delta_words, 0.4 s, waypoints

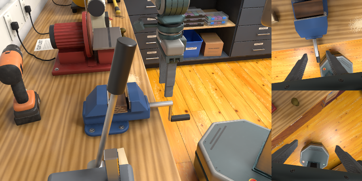R 148 301 1260, 0 100 0, 61 0 79, 128. L 84 426 605, -1 100 -1, -13 0 99, 63. Camera 1396, -1 59 81, 100 2 0

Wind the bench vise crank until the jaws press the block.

R right 0 tipaway 0 L right 62 down 91 away 8 tipright 1 close 5
